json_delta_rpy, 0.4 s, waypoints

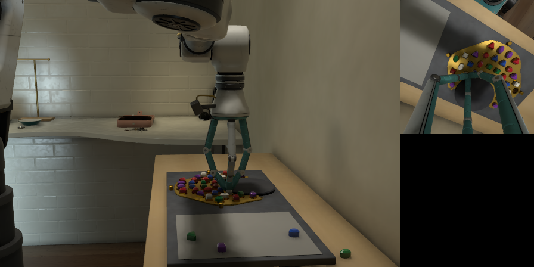R 476 124 37, 0 0 -100, -11 99 0, 0, tips 0 -3 198, 6 4 199, -4 4 200. Base. Camera 469 -741 301, -6 98 -17, 100 6 0

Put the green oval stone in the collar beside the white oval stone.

{"arm": {"position": {"x": 30.8, "y": -43.3, "z": 22.5}, "rotation": {"roll": 0.7, "pitch": -1.4, "yaw": -8.2}, "grip": 0.12, "thumb": {"thumb_x": 0.0, "thumb_y": -14.9, "thumb_z": 1.8}, "index": {"index_x": 9.6, "index_y": 5.0, "index_z": 0.1}, "middle": {"middle_x": -11.2, "middle_y": 4.4, "middle_z": 0.0}}, "base": {"forward": 0.2, "left": 0.4, "turn_left": 0.0}}
